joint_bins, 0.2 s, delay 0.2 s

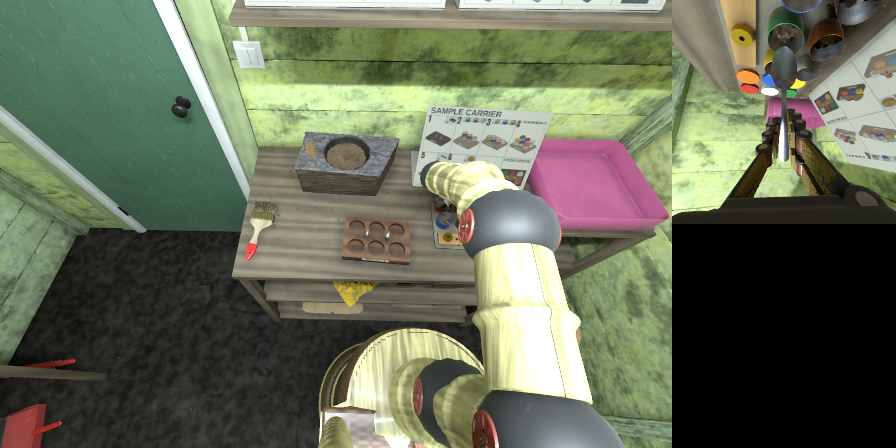R joints 7 -9 88 56 -76 55 124, 587 -283 969, 16 -81 -56, 98 22 -3, 10. Torso joints 244. Base. Head 2 60. Camera 44 192 1719, 50 2 -86, 3 -100 0

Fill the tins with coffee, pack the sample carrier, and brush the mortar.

128 115 118 150 144 111 89 0 128 128 128 128 128 128
